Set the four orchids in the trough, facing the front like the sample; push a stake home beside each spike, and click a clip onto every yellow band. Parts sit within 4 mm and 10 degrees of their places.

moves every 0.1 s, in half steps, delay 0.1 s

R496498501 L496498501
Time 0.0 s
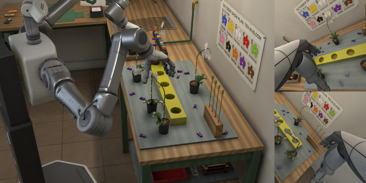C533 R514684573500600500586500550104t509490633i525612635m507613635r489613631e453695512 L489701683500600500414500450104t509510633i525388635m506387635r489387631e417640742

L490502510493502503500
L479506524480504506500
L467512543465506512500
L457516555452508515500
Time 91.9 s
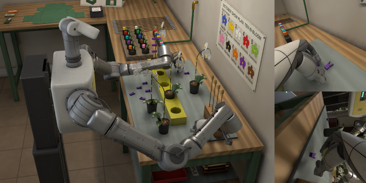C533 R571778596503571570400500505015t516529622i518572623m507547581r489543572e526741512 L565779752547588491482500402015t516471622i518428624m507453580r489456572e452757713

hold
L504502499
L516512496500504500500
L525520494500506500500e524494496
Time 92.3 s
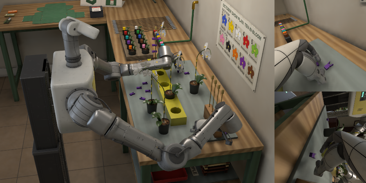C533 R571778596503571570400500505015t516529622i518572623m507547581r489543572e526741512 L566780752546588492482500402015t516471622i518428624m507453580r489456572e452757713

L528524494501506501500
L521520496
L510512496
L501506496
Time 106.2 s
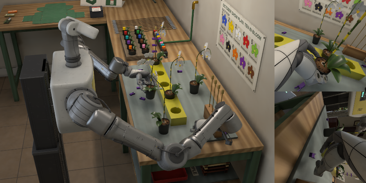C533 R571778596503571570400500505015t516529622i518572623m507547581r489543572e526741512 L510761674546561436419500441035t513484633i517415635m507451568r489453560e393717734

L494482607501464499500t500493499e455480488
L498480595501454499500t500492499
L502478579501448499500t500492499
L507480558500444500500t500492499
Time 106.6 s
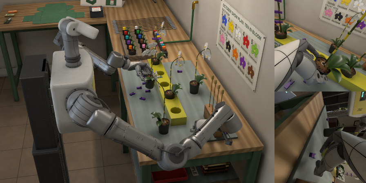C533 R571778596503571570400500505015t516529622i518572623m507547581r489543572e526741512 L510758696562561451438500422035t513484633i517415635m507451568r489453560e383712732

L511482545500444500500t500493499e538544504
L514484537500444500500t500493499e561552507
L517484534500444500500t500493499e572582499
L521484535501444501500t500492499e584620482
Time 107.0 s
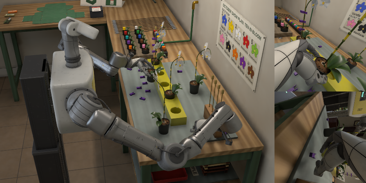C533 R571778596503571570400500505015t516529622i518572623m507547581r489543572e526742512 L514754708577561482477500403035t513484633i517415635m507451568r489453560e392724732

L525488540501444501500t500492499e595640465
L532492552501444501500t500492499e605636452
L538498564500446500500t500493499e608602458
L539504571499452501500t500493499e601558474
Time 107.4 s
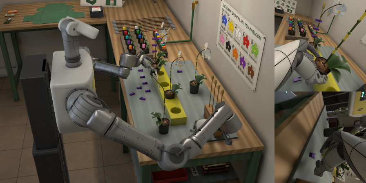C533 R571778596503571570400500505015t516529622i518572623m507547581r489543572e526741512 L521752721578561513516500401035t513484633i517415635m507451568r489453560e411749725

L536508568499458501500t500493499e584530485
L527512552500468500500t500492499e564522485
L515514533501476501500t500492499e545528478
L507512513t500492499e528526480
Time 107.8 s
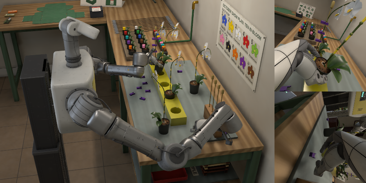C533 R571778596503571570400500505015t516529622i518572623m507547581r489543572e526741512 L526755733573561530538499407035t513484633i517415635m507451568r489453560e421753723

Lt500493499
Lt500493499
Lt500493499
L497498497500498497500t500492499
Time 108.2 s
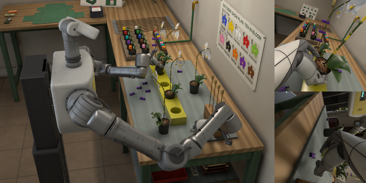C533 R571778596503571570400500505015t516529622i518572623m507547581r489543572e526742512 L527756734572562532541500409035t513484633i517415635m507451568r489453560e424756720

L494502494504496487500t500492499e493528479
L492508491509494475500t500492499e480550457
L490514490510494470500t500493499e475560446
L492516491510494473500t500493499e476558442
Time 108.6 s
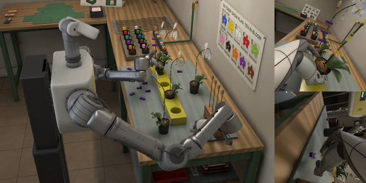C533 R571778596503571570400500505015t516529622i518572623m507547581r489543572e526742512 L526757734577552536544498410035t513484633i517415635m507451568r489453560e422761716

L494526494506496483500t500493499e485552445
L497532497t500492499e490544448
L497534497t500492500e493540450
L499534499t500493500e496534453
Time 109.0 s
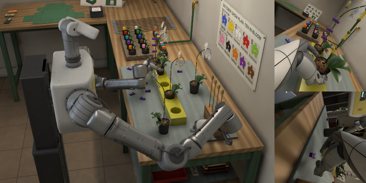C533 R571778596503571570400500505015t516529622i518572623m507547581r489543572e526742512 L526763733581543540545497411035t513484633i517415635m507451568r489453560e418772705

L499528499t500493499e496524467
L497522497t500492499e496512484
L497510497t500492499
Lt500493499
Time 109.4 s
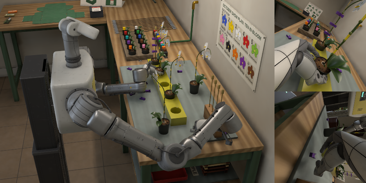C533 R571778596503571570400500505015t516529622i518572623m507547581r489543572e526742512 L526769733581543540545497411035t513484633i517415635m507451568r489453560e416777698

L499498499t500493499
Lt500493499
R497496494 Lt500494500i500505500
R489484477500508500500 Lt500498500i500502500
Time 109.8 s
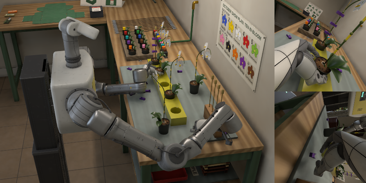C533 R571778596503571570400500505015t516529622i518572623m507547581r489543572e526742512 L526769733581543540545497411035t513484633i517415635m507451568r489453560e416777698

R479472453497518500500 Lt500500501i500500501
R469456423496530499500 Lt500501501i500500501
R462444405496542499500 Li500499501
R455440395494552500500 L497498497t500501500
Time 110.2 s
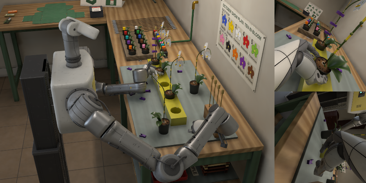C533 R567772585515573567402501521015t516529622i518572623m507547581r489543572e521744499 L526769733581543540545497411037t513485634i517413636m507451568r489453560e416777698

R454440394496558501500 L493496496t499503500i500497500
R454440394494560503500 L479492490t499507500i500493500m500501504r500502503
R457440394493560504500 L459484481t499509500i500491500m500502507r500503507
R457442394493558507500 L444476474499508504500t499508500i500492500m500502508r500503507e449490505
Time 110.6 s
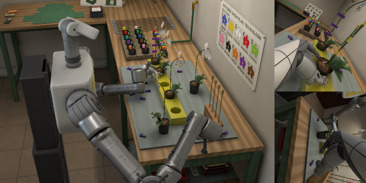C533 R559759562540576551420503559015t516529622i518572623m507547581r489543572e504743470 L523768732581543540545497411043t512489634i517408636m507452570r489454562e415777697

R457442391494558508500 L437474473496518510500t499506500i499495499m500501508r500501506e431476521
R458444392494558511500 L451474481491534517500i499497499r500500504e426454542
R461446392496558513500 L472476489487546524500t500502500m500499504r500500503e435434562
R464446392497558514500 L486472491486552531500t500501500e450416578
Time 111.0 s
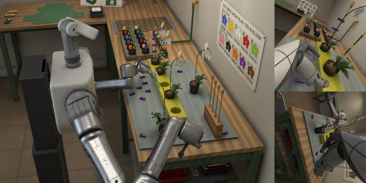C533 R551748539552581527451502587015t516529622i518572623m507547581r489543572e484732448 L512763726583551523529496404053t511497634i516401635m507454579r489456570e401772701

R465448394499556513500 L492472489489554534500t500501500i500499500e463404582
R468452399500546511500 L494468486493554535500r500500501e476392583
R471456408500534508500 L497468483494552537500e488386579
R479466428500522506500 L499468482497552537500e498382572
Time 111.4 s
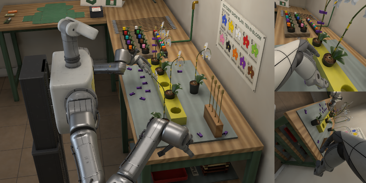C533 R543737515551586507487499599015t516529622i518572623m507547581r489543572e459717434 L510757722567573486489491401055t511498634i516400635m507453580r489456571e392747722

R488478448499512504500 L503470480501554535500e507380564
R493490470 L504470482505554534500
L504470482510554533500
R499498499499500499500 L504470479514556528500
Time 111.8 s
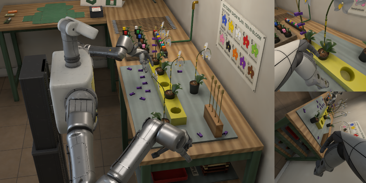C533 R541734508550587504492499600015t516529622i518572623m507547581r489543572e454716433 L510753717541586469458488410055t511498634i516400635m507453580r489456571e393729731

R499498499 L504470479515556524500
L503470477517558520500
L502474476517558514500
L502476476518558510500
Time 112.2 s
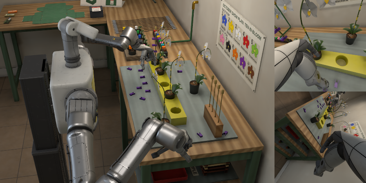C533 R541734507550586504492500600015t516529622i518572623m507547581r489543572e454716433 L510747712510595470424488437055t511498634i516400635m507453580r489456571e400706738

L502476476520560506500
L502476476518562502500
L500480477517560500500
L500482477517560497500
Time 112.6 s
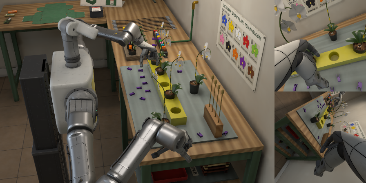C533 R541734507550587504492500600015t516529622i518572623m507547581r489543572e454716433 L510743708497598482404492473055t511498634i516400635m507453580r489456571e403697739

L499482479518562496500
L497484480518560493500
L497484480517560492500
L497486480518560490500
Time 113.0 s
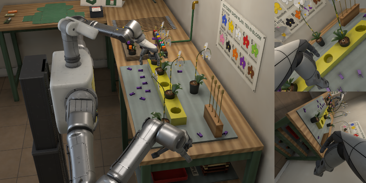C533 R541734507550587504492500600015t516529622i518572623m507547581r489543572e454716433 L510740704496600496401496511055t511498634i516400635m507453580r489456571e404694739

L496488482518560490500
L494488483518558487500
L496488484520558486500
L494492486521558482500
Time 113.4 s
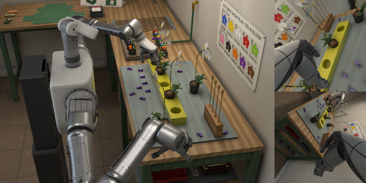C533 R541734507550587504492500600015t516529622i518572623m507547581r489543572e454716433 L510737701506599510414500551055t511498634i516400635m507453580r489456571e404693739

L494492486520558480500
L494492486518556479500
L494492486519556476500
L494492486514552475500
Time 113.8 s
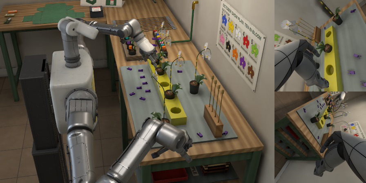C533 R541734507550587504492500600015t516529622i518572623m507547581r489543572e454716433 L511736698526595518442500582055t511498634i516400635m507453580r489456571e403697739

L494492486513548476500e494532497
L497492486509540480500e499522499
L499492487506528486500
L499494493501514493500
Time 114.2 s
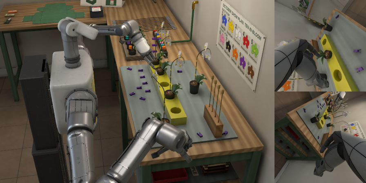C533 R541734507550587504492500600015t516529622i518572623m507547581r489543572e454717433 L511734695547587514471500596055t511498634i516400635m507453580r489456571e402705738

hold
L497498500500500500500
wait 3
L499500501
R499498501
L499500501
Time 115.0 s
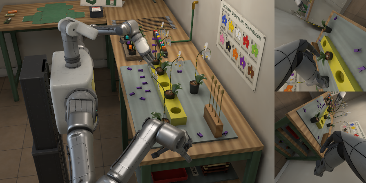C533 R541734507550587504492500600015t516529622i518572623m507547581r489543572e454717433 L511734695549586513475500597055t511498634i516400635m507453580r489456571e402706738

hold
hold
hold
R497496500 L497494500
R497486500e501488501 L497484500e500486500
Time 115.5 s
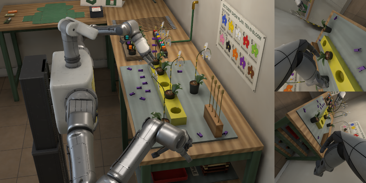C533 R542734508550587504492500600015t516529622i518572623m507547581r489543572e454716433 L511734695549586513475500597055t511498634i516400635m507453580r489456571e402706738

R497470500e501472501 L497470500e500470500
R497454500e501458501 L497456500e501456501
R497446500e503450500 L496446499e503450500
R499442499e503446500 L499442499e504448501
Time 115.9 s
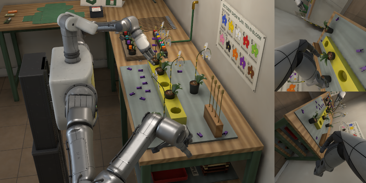C533 R541727508550586504492500600015t516529622i518572623m507547581r489543572e454711433 L511727695549586513475500597055t511498634i516400635m507453580r489456571e402701738

R499448499e501450499 L499448499e503450500
R497452500e501454499 L497452500e501452499
R497456500e500458500 L497456500e500456500
R497456500e500456500 L497454500e501456501
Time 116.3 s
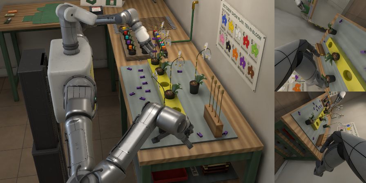C533 R541716508550586504492500600015t516529622i518572623m507547581r489543572e455701433 L511716695549586513475500597055t511498634i516400635m507453580r489456571e402691738

R499458499e500456500 L499456499e501456501
R499458499e500456500 L499458499e501456501
R497464500e499462501 L497466500e500458500
R497478500e499474501 L497478500e500472500
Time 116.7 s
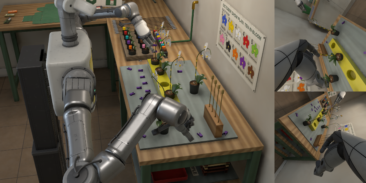C533 R542707508550587504492500600015t516529622i518572623m507547581r489543572e455692433 L511707695549586513475500597055t511498634i516400635m507453580r489456571e402681738

Le500490500
hold
hold
hold
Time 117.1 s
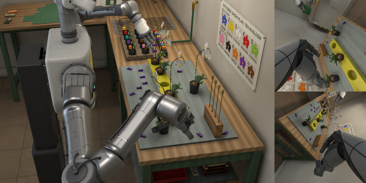C533 R541706508550587504492500600015t516529622i518572623m507547581r489543572e454689433 L511706695549586513475500597055t511498634i516400635m507453580r489456571e402678738

hold
B500502504
B501507515
B502514531
B503522547
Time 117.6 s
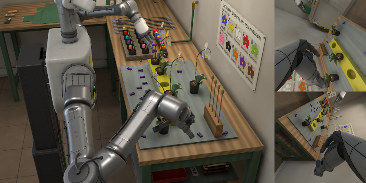C533 R544706512550586506490500599015t516529622i518572623m507547581r489543572e461689438 L508705698548586514472500596055t511498634i516400635m507453580r489456571e395678740

B504528559
B504532568
B504533572
B504533570
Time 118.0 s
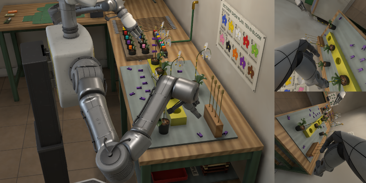C533 R553706550548587514472500596015t516529622i518572623m507547581r489543572e486689462 L485706727545587522456500590055t511498634i516400635m507453580r489456571e365678747

B504530565
B503526556
B502519543
B501512526
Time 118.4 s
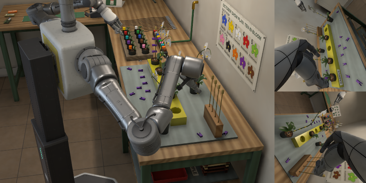C533 R555706584545587521457500590015t516529622i518572623m507547581r489543572e501689483 L460706748541586529442500581055t511498634i516400635m507453580r489456571e342678748

hold
hold
hold
hold
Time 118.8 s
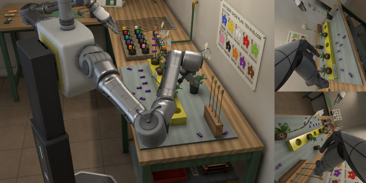C533 R555706593544587523453500588015t516529622i518572623m507547581r489543572e505689490 L452705752540586531438500579055t511498634i516400635m507453580r489456571e335678748

hold
hold
hold
hold
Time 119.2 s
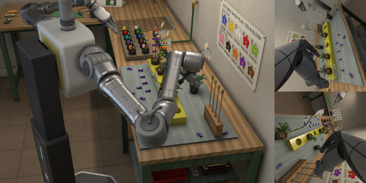C533 R555706593544587523453500588015t516529622i518572623m507547581r489543572e505689490 L452706752539586531438500578055t511498634i516400635m507453580r489456571e335678748

hold
E496500
E476500
E445500
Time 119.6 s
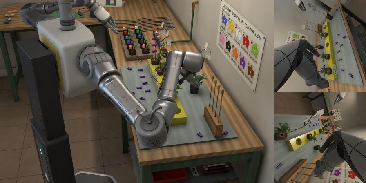C533 R555706593544587524453500588015t516529622i518572623m507547581r489543572e505689490 L452706752539586531438500578055t511498634i516400635m507453580r489456571e335678748

E413500
E394500
E394500
E416500
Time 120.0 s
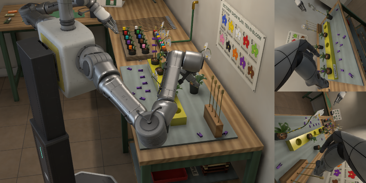C533 R555706593544587524453500588015t516529622i518572623m507547581r489543572e505689490 L452706752539586531438500578055t511498634i516400635m507453580r489456571e335678748

hold
hold
hold
hold
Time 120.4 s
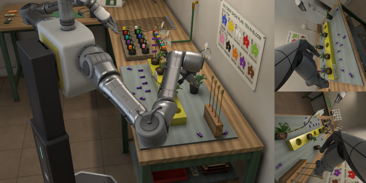C533 R555706593544587524453500588015t516529622i518572623m507547581r489543572e505689490 L452706752539586531438500578055t511498634i516400635m507453580r489456571e335678748

hold
hold
hold
R497522500497504508500t499497500i499503500
R497546505493510520500t499494500i499506500
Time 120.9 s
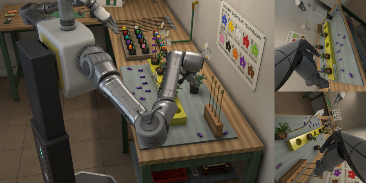C533 R555707593543588522454500589015t516528622i518573623m507547581r489543572e505689490 L452706752539586531438500578055t511498634i516400635m507453580r489456571e335678748

R497566508491518530500t499491500i499509500
R497574508491522540500t498490503i499510503
R497580510492526546500t498490505i499511506
R499584512492526549500t497489509i500509509
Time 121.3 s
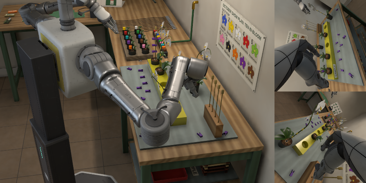C533 R554721594523596513466496594030t514519624i516583625m507547581r489543572e508688492 L452706752539586531438500578055t511498634i516400635m507453580r489456571e335678748

R498588513494524550500t498491508i500510508
R497592515493524551500t497489506i500511506
R496594517491522550500t498490502i500511502
R492594519490520552500t498489501i500509501
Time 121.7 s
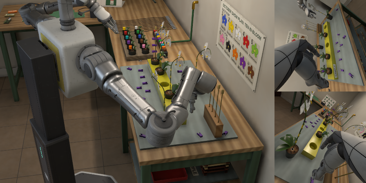C533 R553740597488599506486493599051t511506634i516598635m507547581r489543572e514695498 L452706752539586531438500578055t511498634i516400635m507453580r489456571e335678748

R487588518490518552500t499493500
R483580517490518552500
R477570515492518549500
R472562512496516544500
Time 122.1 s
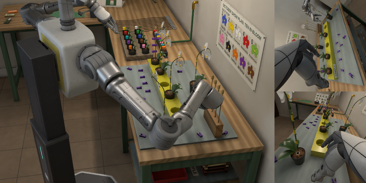C533 R548760602448585503503498600063t510497634i516605636m507547581r489543572e518710510 L452706752539586531438500578055t511498634i516400635m507453580r489456571e335678748

R470546508498512533500
R472528505499508522500
R482514502499504512500
hold
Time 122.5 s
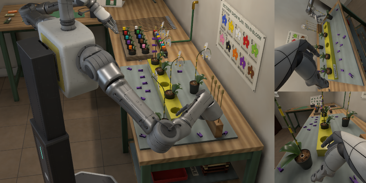C533 R542767603434575506509500600063t510497634i516605636m507547581r489543572e517715512 L452706752539586531438500578055t511498634i516400635m507453580r489456571e335678748

hold
hold
hold
R484502501501502498500t500501500
R469508502501504498500t500504500i500496500
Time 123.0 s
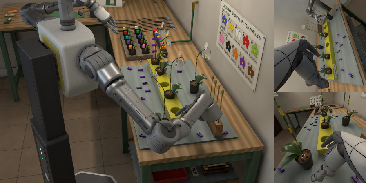C533 R542767603433574506509500600063t510497634i516605636m507547581r489543572e517716512 L452706752539586531438500578055t511498634i516400635m507453580r489456571e335678748

R452514502500506500500i500493500
R444514502500506500500t500504500i500497500
R444512502t500503500i500497500
R452510502t500503500i500497500
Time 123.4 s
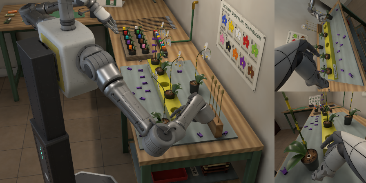C533 R533770604434574508513500599056t510501634i516599636m507547581r489543572e512717508 L452706752539586531438500578055t511498634i516400635m507453580r489456571e335678748

R468506504t500503500i500497500
R482502502t499500500i500501500
R493498500t501512500i501489500m500500498r500500498
Rt500500499i500501500m500500499r500500499
